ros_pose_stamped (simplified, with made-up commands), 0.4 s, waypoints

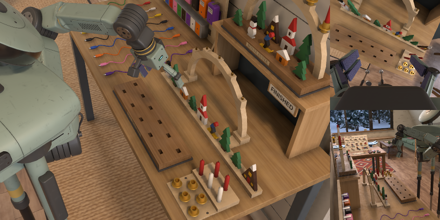R 562 -85 293, 40 -9 -91, 4 -99 12, 120. Base. Camera -88 -684 1004, 53 49 -69, 68 -73 1
pose: {position: {x: 0.5619, y: -0.0849, z: 0.2929}, orientation: {x: 0.977, y: 0.032, z: 0.202, w: 0.054}}
gripper: {position: 0.1200}
base: {forward: 0.0000, left: 0.0000, turn_left: 0.000}

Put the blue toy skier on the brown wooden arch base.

pose: {position: {x: 0.5494, y: -0.2143, z: 0.3538}, orientation: {x: 0.900, y: 0.063, z: 0.415, w: 0.115}}
base: {forward: -0.0001, left: 0.0000, turn_left: 0.000}
